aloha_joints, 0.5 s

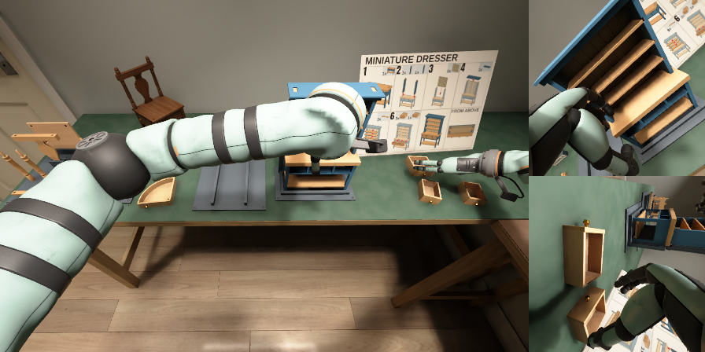R joints 66 77 -81 53 -22 58 10, 624 -491 53, 71 -4 -70, 6 100 0, 71, tips 12 -2 104, 18 81 106, 3 81 105. L joints 94 18 -61 93 84 -122 131, 520 -107 189, 6 -9 -99, -100 -4 -6, 31, tips 12 -9 91, 13 -69 92, 5 -36 62. Torso joints 187. Base. Camera 183 -3 522, 66 -1 -75, -1 -100 0
[1.649, 0.307, -1.059, 1.621, 1.471, -2.124, 2.279, 0.38, 0.012, -0.009, 0.091, 0.013, -0.069, 0.092, 0.005, -0.036, 0.062, 1.153, 1.347, -1.415, 0.922, -0.383, 1.010, 0.177, 0.87, 0.012, -0.002, 0.104, 0.018, 0.081, 0.106, 0.003, 0.081, 0.105, 0.187, 0.000, 0.000, 0.000]

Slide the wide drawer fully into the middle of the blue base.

[1.649, 0.307, -1.060, 1.622, 1.472, -2.125, 2.280, 0.38, 0.013, -0.009, 0.091, 0.013, -0.069, 0.092, 0.005, -0.036, 0.061, 1.130, 1.202, -1.405, 0.711, -0.395, 1.083, 0.098, 0.86, 0.012, 0.000, 0.104, 0.018, 0.080, 0.106, 0.003, 0.079, 0.105, 0.187, 0.000, 0.000, 0.000]
